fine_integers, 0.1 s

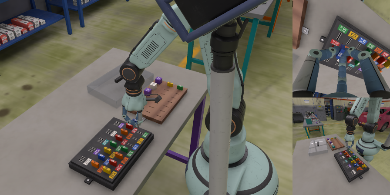R 306 49 108, -1 -1 -100, 0 100 -1, 3, tips 0 -12 145, 5 7 144, -5 7 143. Base. Camera -170 766 904, 40 -68 -62, -86 -51 0
30572,4947,10791,43,-31351,149,266,0,-1165,14523,454,658,14408,-488,676,14300,0,0,0

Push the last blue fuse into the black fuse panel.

29914,9484,9913,47,-31324,-16,4708,0,2421,11629,-3116,-1799,9927,2974,-1685,10121,-19,7,-1
